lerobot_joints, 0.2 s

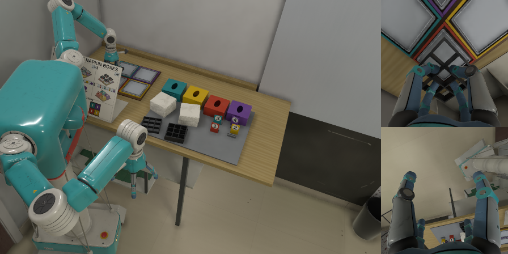R joints 89 69 -60 108 -72 102 143, 417 -260 1136, 0 0 -100, -15 99 0, 126, tips 0 -73 124, 73 0 123, 0 73 123, -72 0 123. L joints 61 134 -109 114 -72 47 -36, 126 641 923, -1 0 -100, 96 -28 -1, 31, tips 0 21 123, 22 0 123, 0 -23 123, -23 0 123. Torso joints 468. Base. Camera 554 -893 2023, 3 71 -70, 99 5 9
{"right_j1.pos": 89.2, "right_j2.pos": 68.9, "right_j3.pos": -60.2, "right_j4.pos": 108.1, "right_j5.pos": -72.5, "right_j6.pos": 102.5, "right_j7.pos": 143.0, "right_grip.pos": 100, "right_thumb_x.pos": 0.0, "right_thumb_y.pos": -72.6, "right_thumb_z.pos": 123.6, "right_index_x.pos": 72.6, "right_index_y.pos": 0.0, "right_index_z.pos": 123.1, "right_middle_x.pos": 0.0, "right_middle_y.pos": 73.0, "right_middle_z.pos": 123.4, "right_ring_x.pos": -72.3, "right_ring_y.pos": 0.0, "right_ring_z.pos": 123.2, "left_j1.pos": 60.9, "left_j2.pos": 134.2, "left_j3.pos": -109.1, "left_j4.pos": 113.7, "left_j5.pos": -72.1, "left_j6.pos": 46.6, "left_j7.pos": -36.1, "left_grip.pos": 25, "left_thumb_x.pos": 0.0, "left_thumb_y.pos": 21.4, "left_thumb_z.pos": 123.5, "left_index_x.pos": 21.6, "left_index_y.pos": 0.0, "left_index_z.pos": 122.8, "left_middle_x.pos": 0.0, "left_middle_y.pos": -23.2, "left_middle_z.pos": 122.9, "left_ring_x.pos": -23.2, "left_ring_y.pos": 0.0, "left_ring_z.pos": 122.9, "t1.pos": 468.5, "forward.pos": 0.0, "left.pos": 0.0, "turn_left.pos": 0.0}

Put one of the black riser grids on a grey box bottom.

{"right_j1.pos": 89.2, "right_j2.pos": 68.9, "right_j3.pos": -60.2, "right_j4.pos": 108.1, "right_j5.pos": -72.5, "right_j6.pos": 102.5, "right_j7.pos": 143.0, "right_grip.pos": 100, "right_thumb_x.pos": 0.0, "right_thumb_y.pos": -72.5, "right_thumb_z.pos": 123.6, "right_index_x.pos": 72.1, "right_index_y.pos": 0.0, "right_index_z.pos": 123.2, "right_middle_x.pos": 0.0, "right_middle_y.pos": 72.5, "right_middle_z.pos": 123.6, "right_ring_x.pos": -72.0, "right_ring_y.pos": 0.0, "right_ring_z.pos": 123.4, "left_j1.pos": 60.6, "left_j2.pos": 131.5, "left_j3.pos": -112.4, "left_j4.pos": 112.2, "left_j5.pos": -71.6, "left_j6.pos": 42.3, "left_j7.pos": -36.9, "left_grip.pos": 13, "left_thumb_x.pos": 0.0, "left_thumb_y.pos": 14.4, "left_thumb_z.pos": 120.4, "left_index_x.pos": 14.2, "left_index_y.pos": 0.0, "left_index_z.pos": 120.0, "left_middle_x.pos": -2.0, "left_middle_y.pos": -14.2, "left_middle_z.pos": 119.8, "left_ring_x.pos": -14.9, "left_ring_y.pos": 0.0, "left_ring_z.pos": 120.0, "t1.pos": 468.4, "forward.pos": 0.0, "left.pos": 0.0, "turn_left.pos": 0.0}
